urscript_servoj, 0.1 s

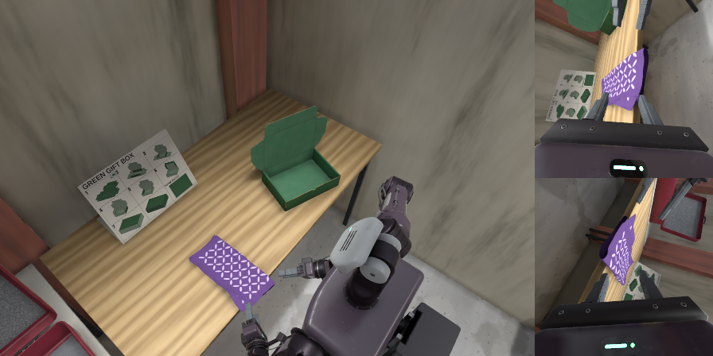R joints 38 68 -123 130 53 -6 -75, 321 -96 845, 73 60 -32, 5 43 90, 54. L joints 38 68 -120 131 48 -10 -39, 320 84 843, 70 -61 -37, -47 -2 -88, 54. Torso joints 707. Base. Camera 30 379 2073, 40 -50 -77, -77 -64 1
servoj([0.6669, 1.1864, -2.1499, 2.2605, 0.9325, -0.1129, -1.3146]) # right
rq_move(129) # right
servoj([0.6625, 1.1915, -2.1002, 2.2885, 0.8436, -0.1738, -0.6830]) # left
rq_move(130) # left
set_torso([0.707])
set_base([0.000, 0.000, 0.0000])

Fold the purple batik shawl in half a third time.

servoj([0.5497, 1.0911, -2.1482, 2.1497, 1.0991, 0.0013, -1.2512]) # right
servoj([0.5544, 1.0966, -2.1125, 2.1871, 1.0311, -0.0597, -0.8117]) # left
